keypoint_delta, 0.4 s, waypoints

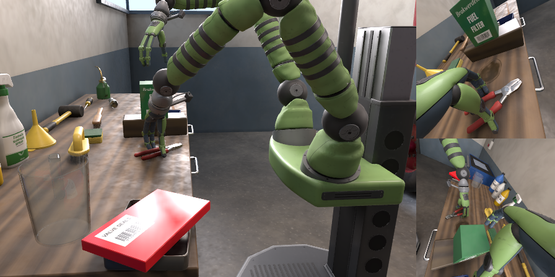R -197 100 1346, 0 100 0, -40 0 -91, 118, tips 15 -27 141, 23 109 144, 6 110 144. L -162 358 1054, 2 100 -3, 59 -4 -81, 67, tips 15 -1 145, 23 -85 144, 6 -81 144. Camera 374, 0 29 96, 100 0 0

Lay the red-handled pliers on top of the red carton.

R500500500t500500500i500500500m500500500 L501504500495499506510500486t500493500i500505500m499502500
